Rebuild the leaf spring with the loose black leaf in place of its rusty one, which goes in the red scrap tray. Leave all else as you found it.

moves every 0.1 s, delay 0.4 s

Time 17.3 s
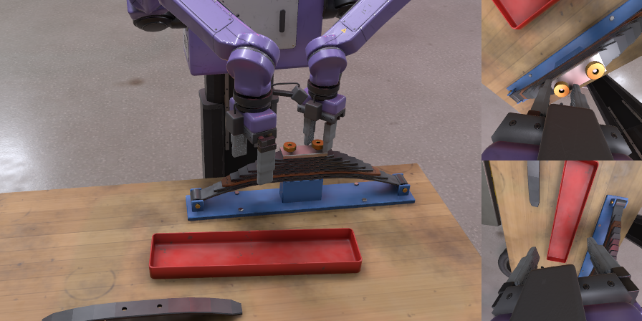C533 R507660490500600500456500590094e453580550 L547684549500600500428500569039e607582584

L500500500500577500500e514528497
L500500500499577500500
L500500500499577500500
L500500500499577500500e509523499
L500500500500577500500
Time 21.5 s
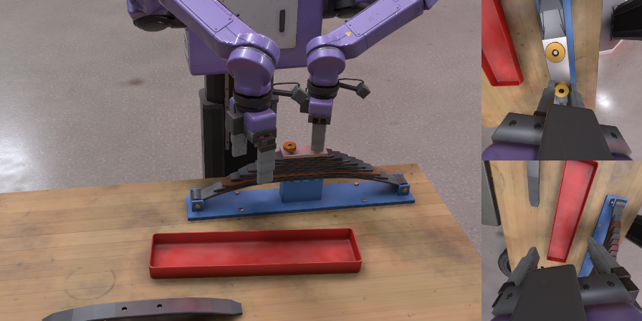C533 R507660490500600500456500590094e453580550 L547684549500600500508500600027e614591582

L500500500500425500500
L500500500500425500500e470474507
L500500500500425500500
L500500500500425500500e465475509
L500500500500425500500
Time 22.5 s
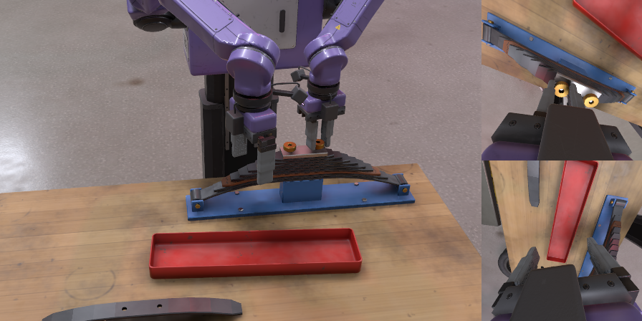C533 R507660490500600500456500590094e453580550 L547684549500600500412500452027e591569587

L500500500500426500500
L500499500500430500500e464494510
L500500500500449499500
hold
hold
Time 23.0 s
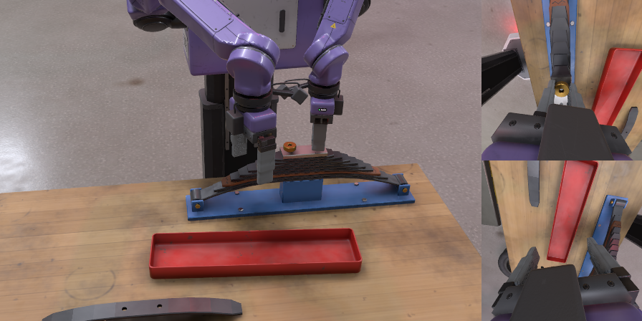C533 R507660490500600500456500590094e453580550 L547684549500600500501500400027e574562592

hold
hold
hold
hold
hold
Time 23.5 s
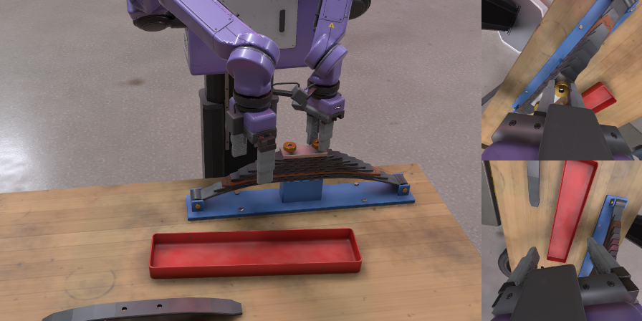C533 R507660490500600500456500590094e453580550 L547684549500600500562500422027e565560594

hold
hold
L500501500500500500512
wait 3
L500500500500513499500
L500501500500537499500
L500501500500560500500e530506490
L500501500501573500500
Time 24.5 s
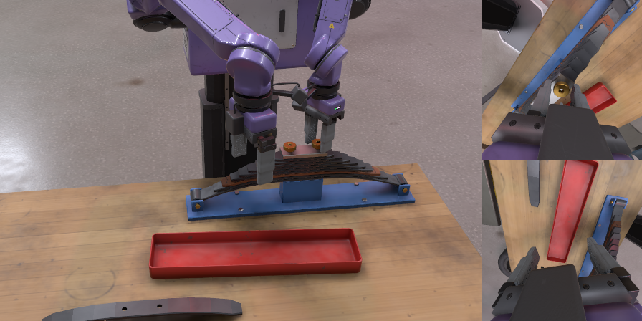C533 R507660490500600500456500590094e453580550 L547684549500600500562500422039e565560594

L500500500500577500500e544511488
L500500500500578500500
L500500500500578500500
L500500500500577500500e543520489
L500500500500577500500
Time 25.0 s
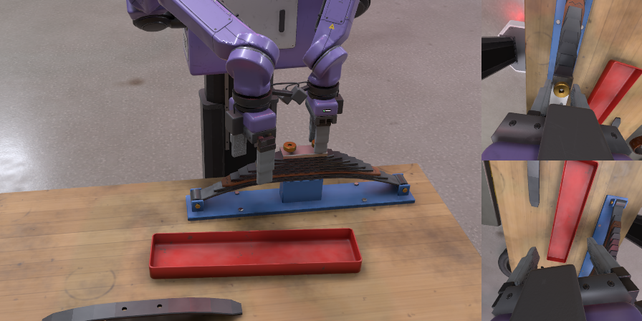C533 R507660490500600500456500590094e453580550 L546685549500600500502500400039e572562592

L500500500500577500500e543526489
L501500500500578500500
L500500500500578500500e537529491
L500500500500578500500
L500500500500577500500e530530493
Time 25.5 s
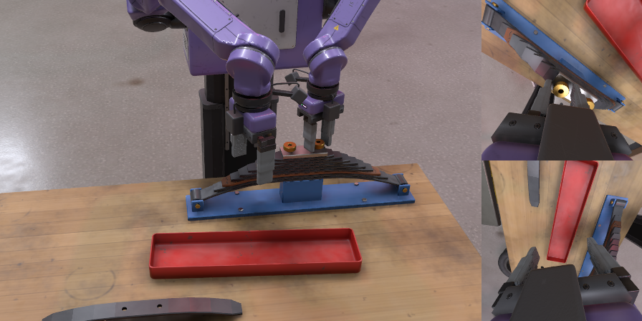C533 R507660490500600500456500590094e453580550 L546684549500600500411500455039e590568587

L500500500500578500500
L500500500500578500500e525530495
L500501500500578500500
L500500500500578500500e520529497
L500500500500578500500
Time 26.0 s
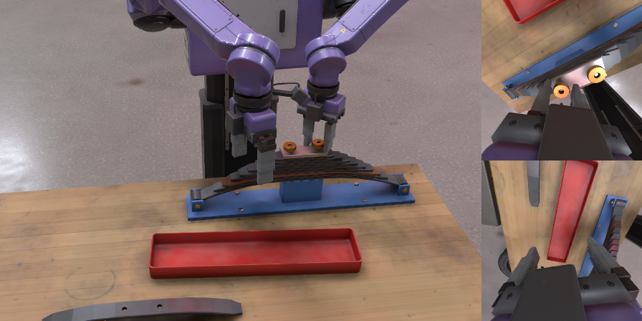C533 R507660490500600500456500590094e453580550 L546684549500600500420500561039e605580584

L500500500500578500500e516527497
L500500500500578500500
L500500500499578500500e512526498
L500500500500578500500
L500500500500578500500e512525500
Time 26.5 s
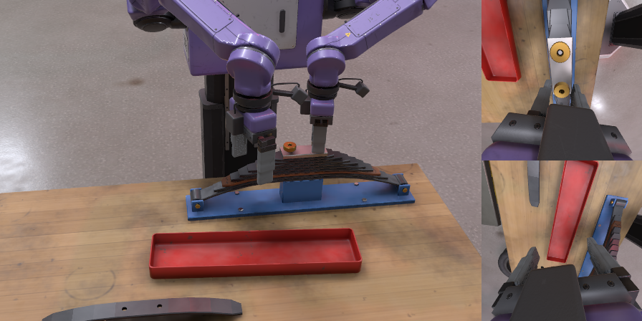C533 R507660490500600500456500590094e453580550 L547684549500600500520500598039e614592582

L500500501500578500500
L500501501500578500500e509524500
L500501501500578500500
L500500500500578500500e506522500
L500500500500564500500
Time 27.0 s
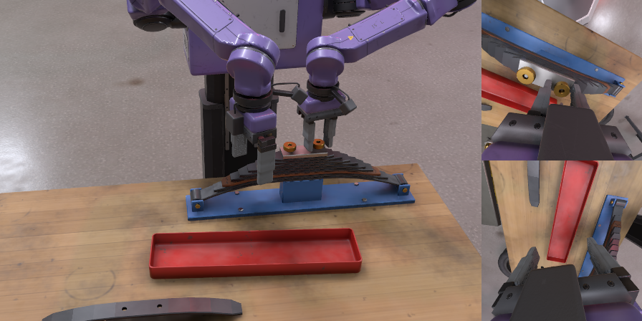C533 R507660490500600500456500590094e453580550 L547684549500600500597500524039e619602581

L500500500500541500500
L500500500
hold
hold
hold
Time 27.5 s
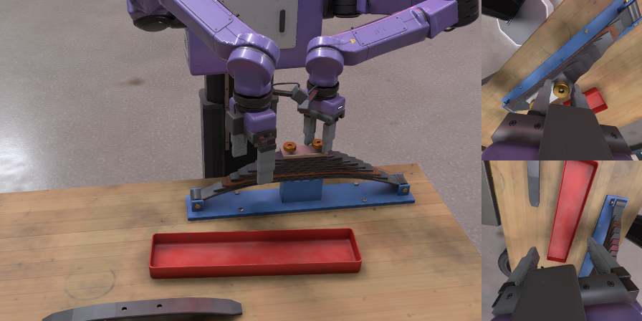C533 R507660490500600500456500590094e453580550 L547685549500600500569500428039e622611582

L500500500500500500461
hold
hold
hold
L500500500500486500500
L500500500500462500500e498492500
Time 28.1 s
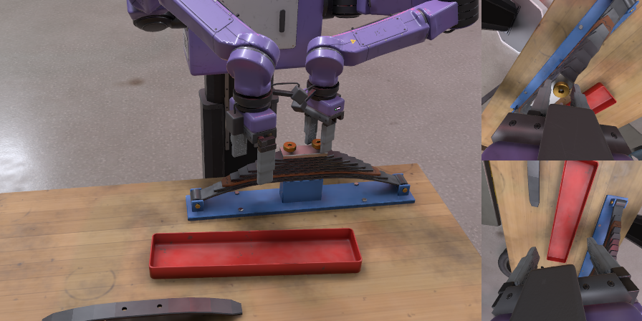C533 R507660490500600500456500590094e453580550 L547685549500600500562500422034e622612582

L500500500500440500500
L500500500500427500500
L500500500500424500500e494480500
L500500500500422500500
L500500500500422500500e493480501
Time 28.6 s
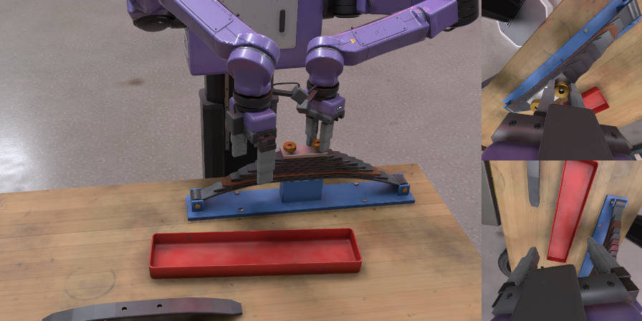C533 R507660490500600500456500590094e453580550 L547685549500600500578500438027e622611582

L500500500500422500500
L500500500500422500500e492478502
L500500500500422500500
L500500500500422500500e488477502
L500500500500422500500
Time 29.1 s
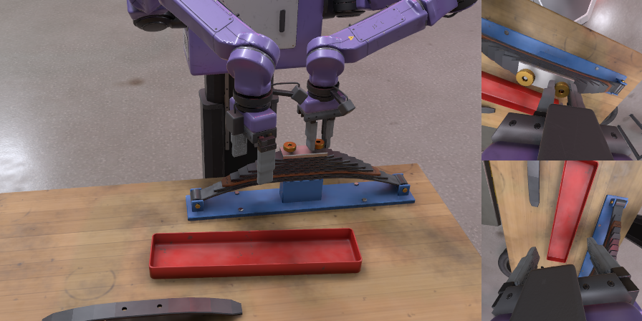C533 R507660490500600500456500590094e453580550 L547684549500600500591500541027e619602582

L500500500500423500500e484475502
L499500500500423500500
L499500500500422500500e480473503
L499500500500422500500
L500500500500422500500e475473505
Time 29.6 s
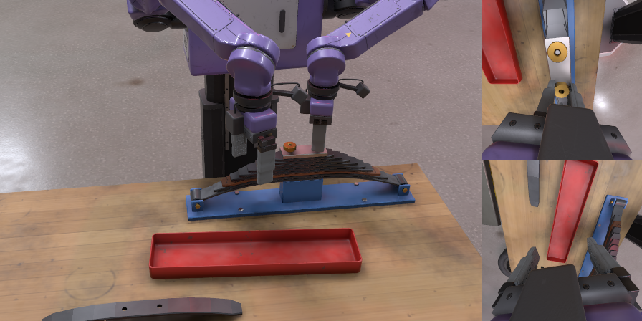C533 R507660490500600500456500590094e453580550 L547684549500600500503500600027e614592582

L500500500500422500500
L500500499500422500500e470473507
L500500499500422500500
L500500499500423500500e464474508
L500500499500423500500
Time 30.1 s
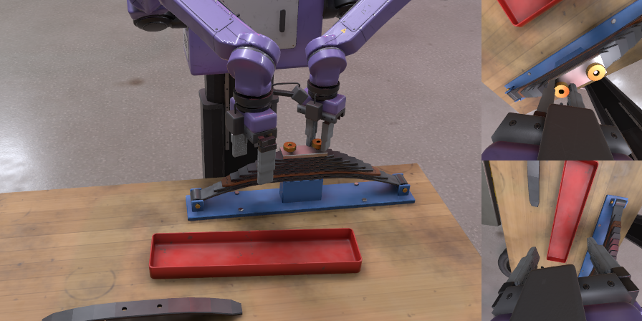C533 R507660490500600500456500590094e453580550 L547684549500600500412500547027e605580584

L500500500500422500500e460478510
L500500500500422500500
L500500500500422500500
L500500500500423500500e459486511
L500500500500423500500
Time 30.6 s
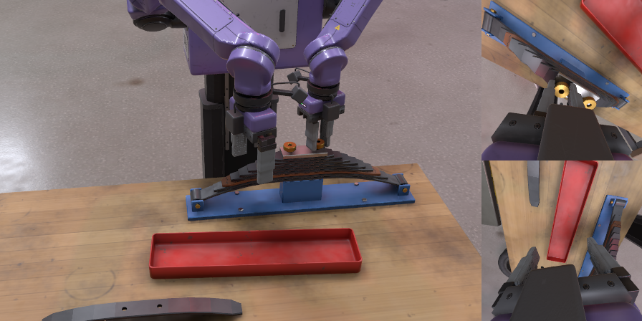C533 R507660490500600500456500590094e453580550 L547684549500600500419500441027e591569587

L500500500500423500500
L500499500500436500500
L500500500500459500500
Le494499501
hold
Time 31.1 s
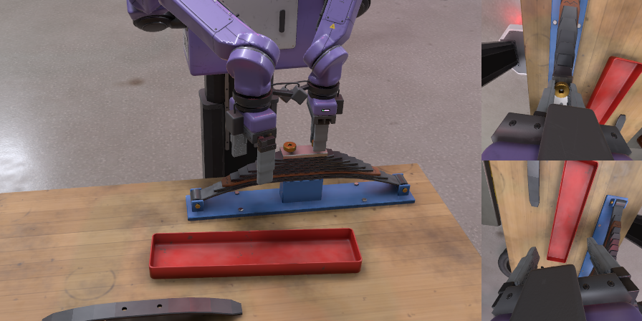C533 R507660490500600500456500590094e453580550 L546684549500600500517500402027e574562592

hold
hold
L500500500500501500512
hold
hold
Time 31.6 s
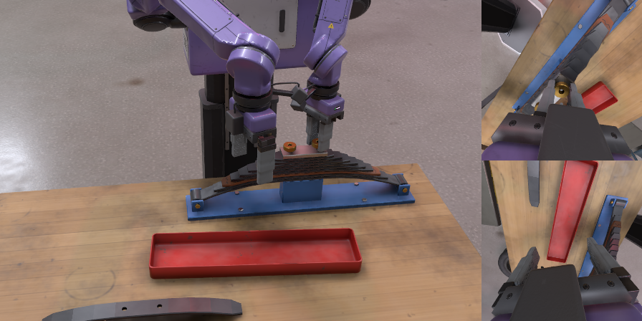C533 R507660490500600500456500590094e453580550 L547684549500600500560500420027e565561594

L500500500500500500500
L500499500500504500500
L500499500500525500500
L500499500500549500500
L500499501500568500500e536507491
L501499500500576500500
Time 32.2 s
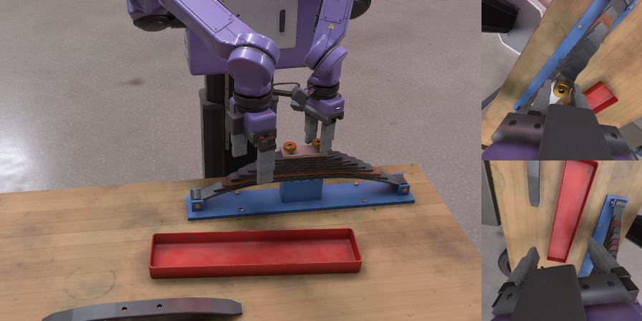C533 R507660490500600500456500590094e453580550 L547684549500600500560500420039e566561594

L500500500500578500500
L500500500500578500500e543516488
L500500500500577500500
L500500500500577500500e544523489
L500500500500577500500
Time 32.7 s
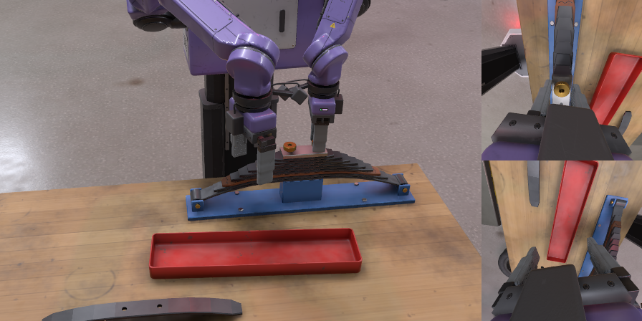C533 R507660490500600500456500590094e453580550 L547684549500600500488500401039e575562591

L500500500500578500500e540528490
L500500500500578500500
L500500500500578500500e535530491
L500500500500577500500
L500500500500578500500e529531494
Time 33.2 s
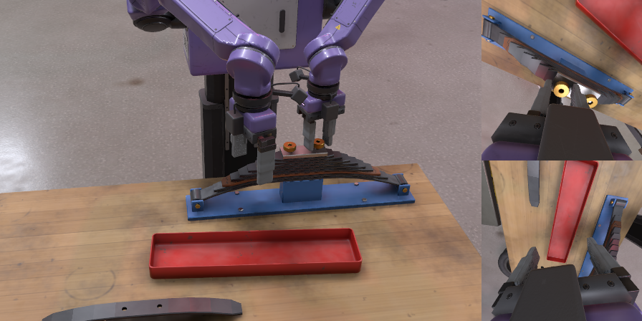C533 R507660490500600500456500590094e453580550 L546684549500600500405500468039e593570587

L500500500500578500500
L500500500500578500500e523530496
L500500500500578500500
L500500500500578500500e518528497
L500500500500578500500
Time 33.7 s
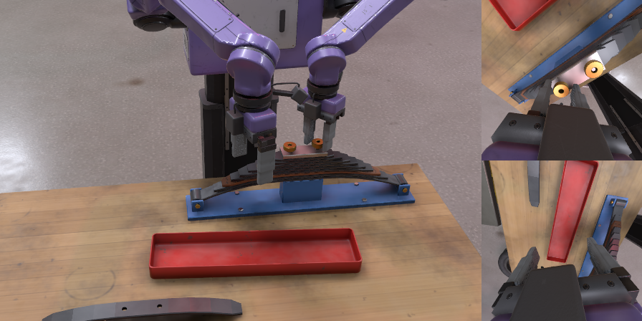C533 R507660490500600500456500590094e453580550 L546684549500600500430500572039e607582584

L500500500500578500500e515527498
L500500500500578500500
L500501500500578500500
L500500500500578500500e511524499
L500500500500578501500
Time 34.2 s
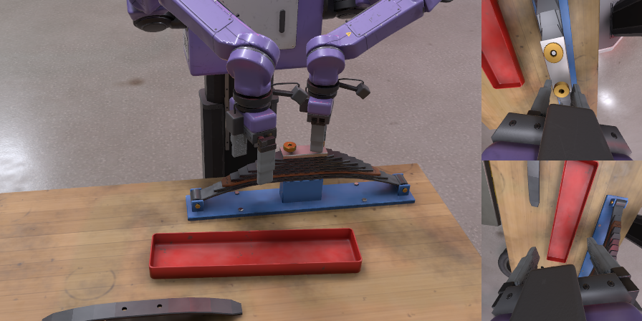C533 R507660490500600500456500590094e453580550 L547684549500600500534499594039e615594582

L500500500500578501500
L500501501500578500500e508523500
L500501501500578500500
L500500501500574500500
L500500500500553500500
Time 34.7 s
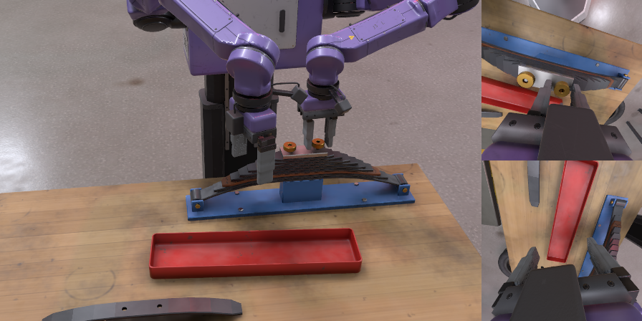C533 R507660490500600500456500590094e453580550 L547684549500600500599500510039e619604582

L500500500500529500500
hold
hold
hold
L500500500500499500461
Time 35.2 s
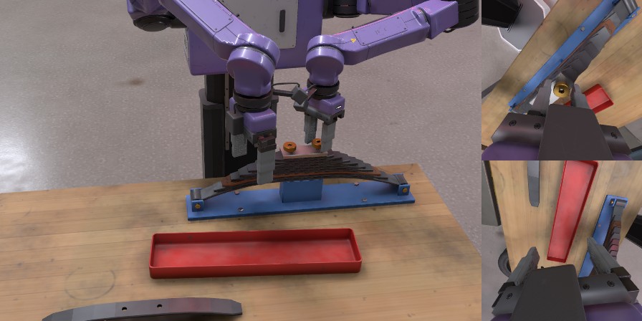C533 R507660490500600500456500590094e453580550 L547684549500600500563500422039e622611582

hold
hold
hold
L500500500500496500500
L500499500500476500500e501497501
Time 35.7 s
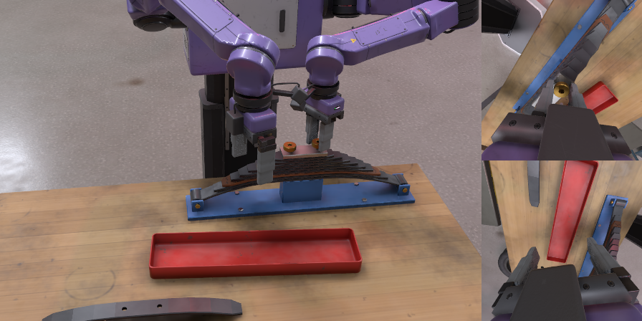C533 R507660490500600500456500590094e453580550 L547684549500600500560500420027e622612582

L500499500500453500500
L500499500500435500500e498486501
L500499500500428500500
L500499500500425500500
L500499500500425500500e493478501
L500498500500425500500
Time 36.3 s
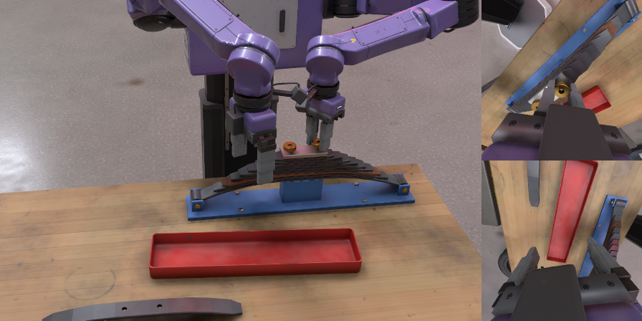C533 R507660490500600500456500590094e453580550 L547684549500600500576500435027e622611582

L500498500500425500500e491479501
L500498500500425500500
L500498500500425500500e490477502
L500498500500425500500
L500498500500425500500e487476503
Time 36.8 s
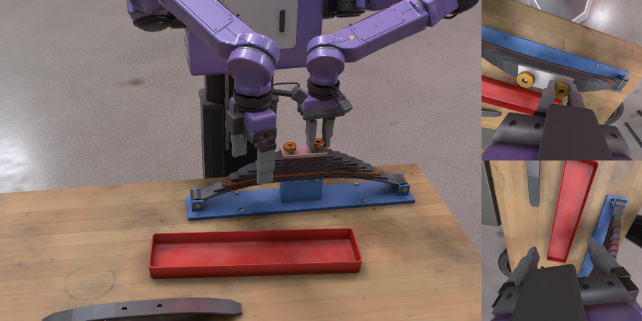C533 R507660490500600500456500590094e453580550 L547684549500600500594500533027e619602582

L500497500500425499500e485475503
L500497500500425500500
L500497500500424500500e481473504
L500497500500424500500
L500497500500425500500e477471506
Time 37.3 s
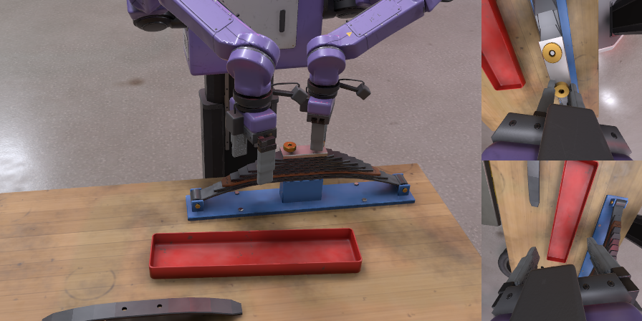C533 R507660490500600500456500590094e453580550 L547684549500600500516500599027e615592583

L500497500500425500500
L500496500500425500500e472472508
L500496500500425500500e469472509
L500496500500425500500e467473510
L500496500500425500500e464474511
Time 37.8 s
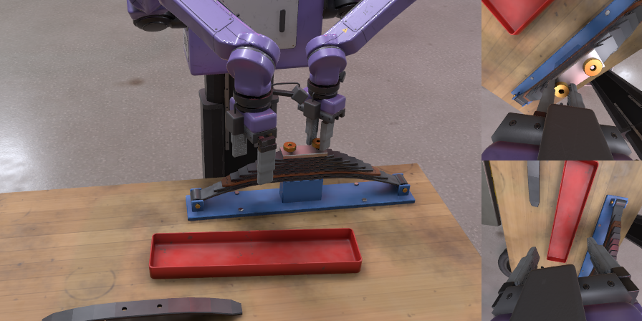C533 R507660490500600500456500590094e453580550 L547684549500600500420500560027e606581584

L500496500500425500500e462475512
L500496500500425500500e461478512
L500496500500425500500e461480513
L500495500500429500500e463484513
L500495500500449500500
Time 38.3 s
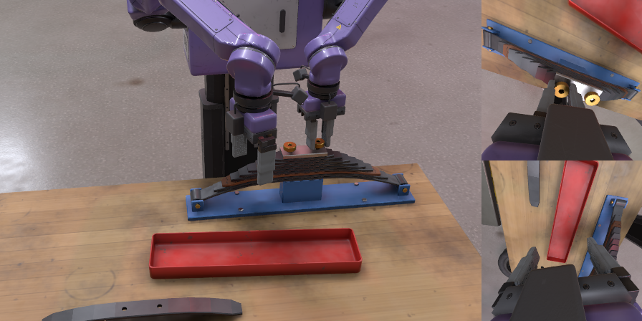C533 R507660490500600500456500590094e453580550 L547684549500600500409500458027e593570587

L500495500500472500500
hold
hold
hold
hold
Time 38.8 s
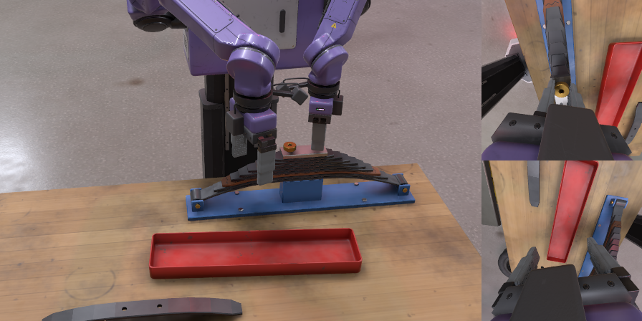C533 R507660490500600500456500590094e453580550 L547684549500600500488500401027e577563591

R500500500500500500460 L500494501
R500500500500500500460 L500487500
R500499501500500500460 L501476499500501500500
L504470496500502500500
R502500506 L510477490500505500500
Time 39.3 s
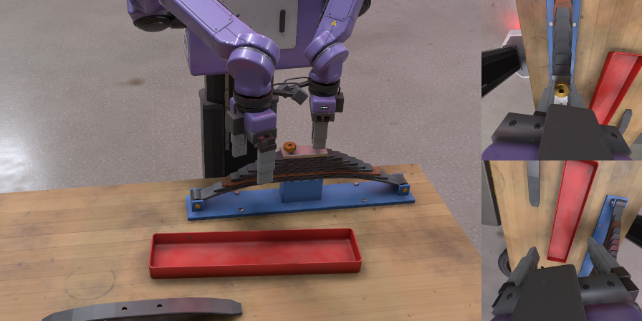C533 R507660490500600500456500590094e453580550 L547683549500600500497500400027e577562592

R505502512500501500460 L518492484500508500500
R511505525500503500483 L527513475500511500500e521515481
R516507537500504500500 L534528468500514500500e523524470
R521509549500505500500 L539538464500515500500e525532464
R524510557500505500500 L541542462500517499500e525536464
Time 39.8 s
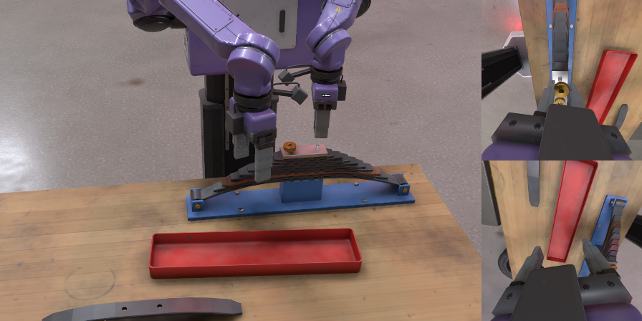C533 R507660491500600500456500590061e453580550 L548674548500600500495500400027e580559597

R525511561500505500500 L541543462499517499500
R526511563501505500500e515482520 L541543461499517499500
R525511562501506500500e517484520 L542543461499517500500
R526511563501506500500e519486521 L542543460499517500500
R526511562500506500500e521487522 L542544461499518500500
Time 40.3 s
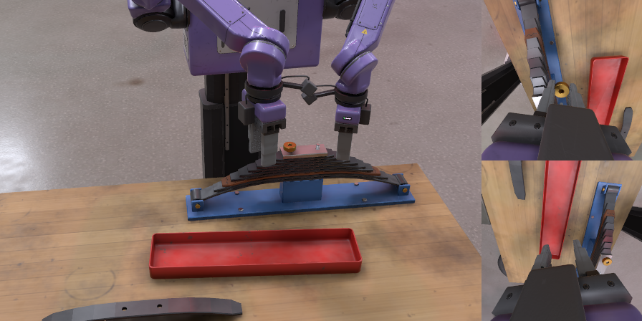C533 R513663506500600499461501592044e455573555 L561684536499600501476501403027e590569586

R525512560500505500500 L541543462499517500500
R520516550501505500500 L535542467499515500500
R515522538 L528540474499512500500
R509523523501502500500 L516536483
R504521511 L507530491
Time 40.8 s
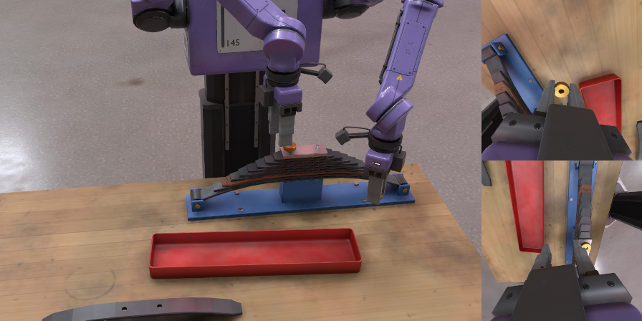C533 R524668532500600499468501595044e462566565 L578702519500600501453501412027e600588575

R501513504 L501522497
L499514499
L499507500
hold
hold
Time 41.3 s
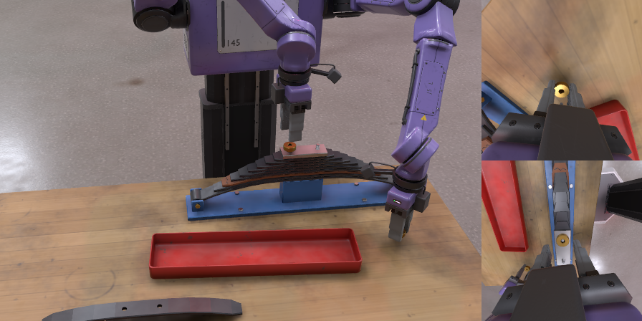C533 R530676547500600500473500596044e471566569 L589718510500600501440500420027e603606569

hold
L500500500500500500527
hold
hold
hold
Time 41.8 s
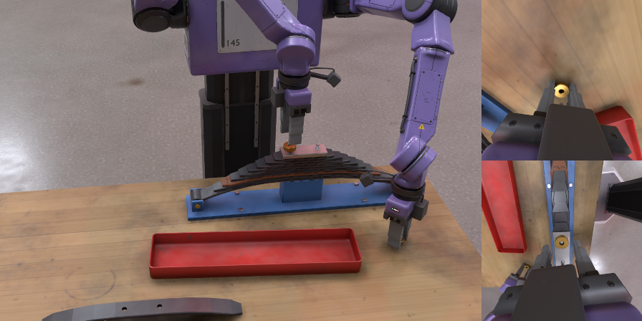C533 R530677547500600500473500596044e472566569 L589722509500600500440500420027e603608568

R500501500500504500500 L500497500
R499504500500510500500 L500492500
R499509500500517500500 L500485500
R499514500500521500500e512503503 L500478501e505486506
R500517500500518500500 L500476501e506486507
R500518500500512500500 L500478500
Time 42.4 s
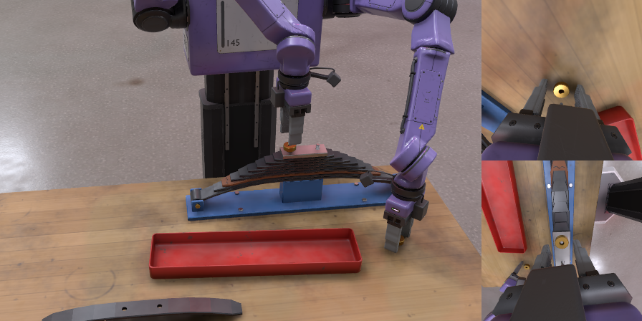C533 R530677547500600500473500596044e472566569 L589722509500600500440500420054e603608568

R500514500 L499485500
R500509500 L499491500
hold
L500499500
hold
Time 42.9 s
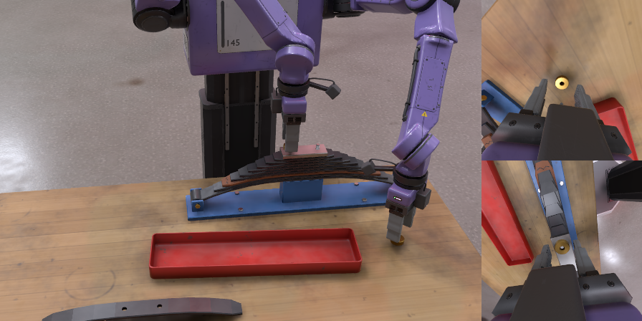C533 R530683547500600500497500600044e476568570 L589714510500600500440500420054e604603570

hold
R500499500500500500460
R499499500500500500460
R499499500500500500470
hold
R500499500500496500500
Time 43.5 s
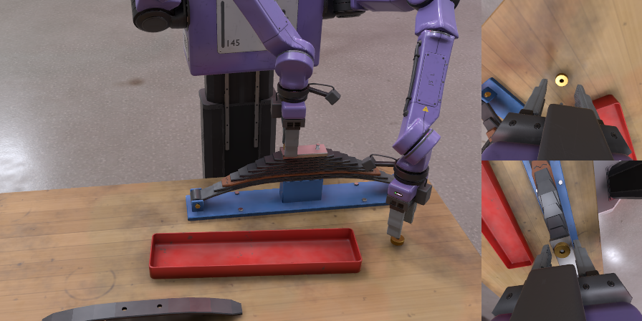C533 R530685547500600500498500600044e478569570 L589712509500600500440500420054e604602571

R500499500500476500500
R500499500500453500500e484507480
R500499500500434500500
R500499500500427499500e473516468
R500499500501426499500
R500499500501426499500e472522468
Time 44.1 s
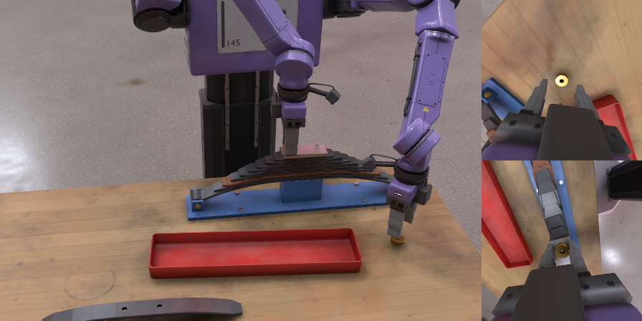C533 R530685547500600500492500600029e477569569 L589712509500600500440500420054e604602571

R500499500501426500500
R500499500500426500500e475526471
R500499500500426500500
R500499500500426500500e477530475
R500499500501426500500
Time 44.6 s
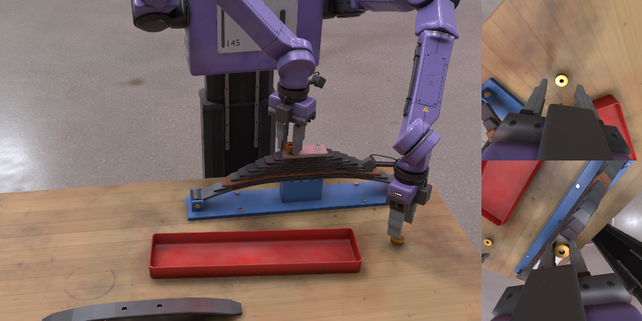C533 R530685547500600500412500548029e468575558 L589712509500600500440500420054e604602571

R500499500501426500500e481531480
R500499500501426500500
R500499500500426500500e484530484
R500499500500426500500
R500499500500426500500e488530488
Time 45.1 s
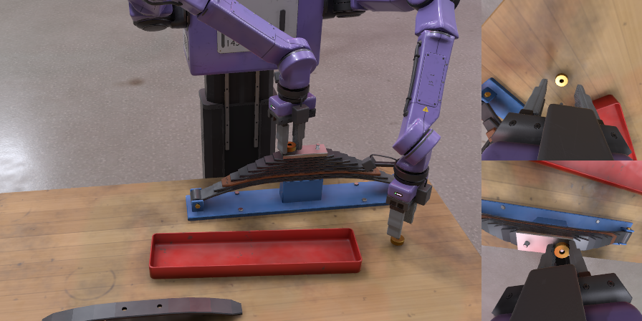C533 R530685547500600500416500446029e459586547 L589712509500600500440500420054e604602571

R500499500501426500500
R500499500501426500500e490529491
R500499500501426500500
R500499500501426500500e492529493
R500499500500426500500
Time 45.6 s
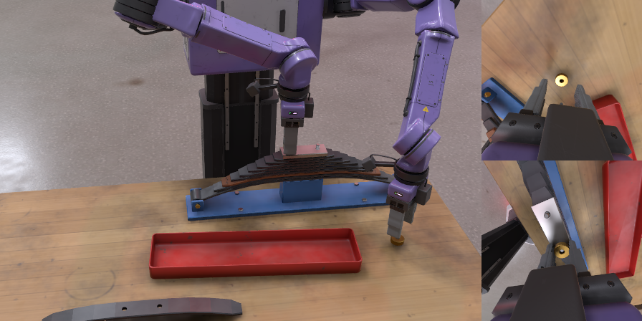C533 R530685547500600500506500400029e453598540 L589712509500600500440500420054e604602571

R500499500500425500500e493530495
R500499500500425500500
R500499500500425500500e495528497
R500499500500426500500
R500499500500426500500e496526498
